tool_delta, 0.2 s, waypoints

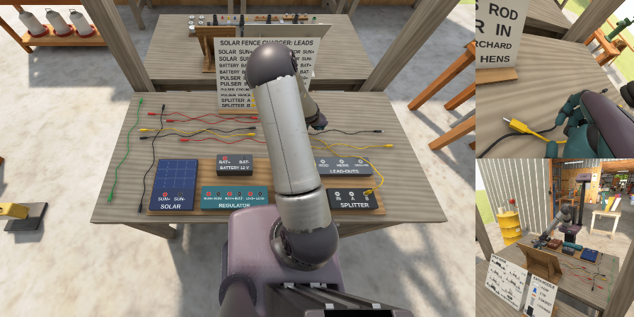R 330 739 548, 1 100 -1, 81 0 58, 13, tips 17 27 106, 17 66 108, 7 44 74, -10 41 66, -22 39 60. Base. Head 0 62. Camera 1643, 0 88 47, 100 0 0

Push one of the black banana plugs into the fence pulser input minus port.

R533468500500500468501t500499500i500500500m500500500r500500500l500500500 B500500500
